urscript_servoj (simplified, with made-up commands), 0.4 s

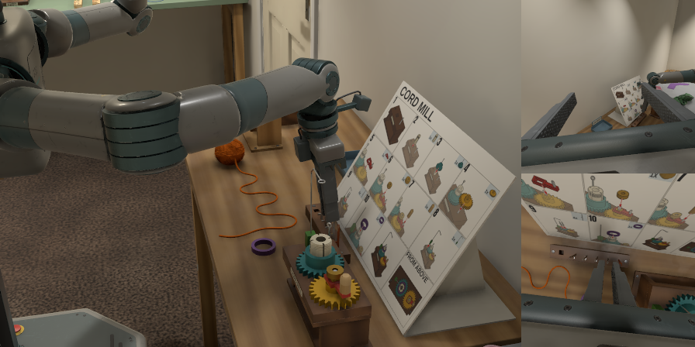R joints 109 56 -108 97 -85 80 39, 647 -389 85, 14 1 -99, 1 -100 -1, 15. L joints 73 53 -16 139 -102 67 45, 499 159 469, 68 -73 -7, -72 -68 12, 128. Torso joints 571. Base. Camera 320 -1430 727, 17 87 -46, 98 -20 -2
right: servoj([1.8964, 0.9740, -1.8927, 1.6871, -1.4813, 1.3887, 0.6833])
right: rq_move(225)
left: servoj([1.2787, 0.9222, -0.2858, 2.4276, -1.7734, 1.1635, 0.7913])
left: rq_move(0)
set_torso([0.571])
set_base([0.000, 0.000, 0.0000])

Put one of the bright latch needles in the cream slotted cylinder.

right: servoj([1.8701, 0.9776, -1.8976, 1.6984, -1.5018, 1.3629, 0.6944])
set_base([0.000, 0.000, -0.0003])
